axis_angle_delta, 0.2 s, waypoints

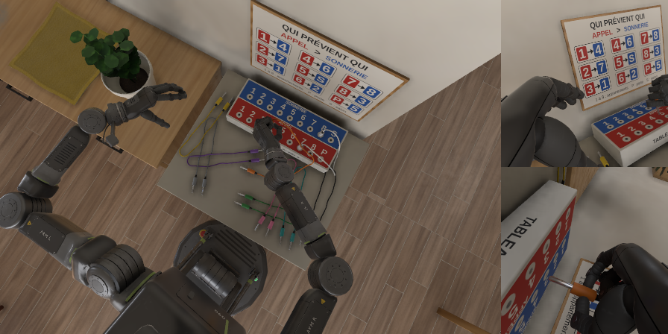R 623 202 130, 90 16 -39, -17 99 2, 1, tips 19 36 106, 19 59 106, 6 45 63, -10 43 56, -22 42 50. L 425 443 227, 46 -54 -71, -83 2 -55, 96, tips 15 12 123, 21 -106 124, 4 -106 125, -13 -107 122, -28 -104 102. Base. Camera 339 71 1050, 12 10 -99, 64 -77 0

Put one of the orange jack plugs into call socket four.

right position: -0.1 0.0 -1.3; rotation: 0.12 -0.91 0.39 0.1; gripper: 0.0; thumb: 0.1 1.1 -0.6; index: 0.1 -0.9 -0.4; middle: 0.0 -0.1 0.0; ring: 0.0 0.0 0.0; little: 0.0 0.0 0.0
left position: 0.0 0.0 0.0
base: 0.0 0.0 0.0
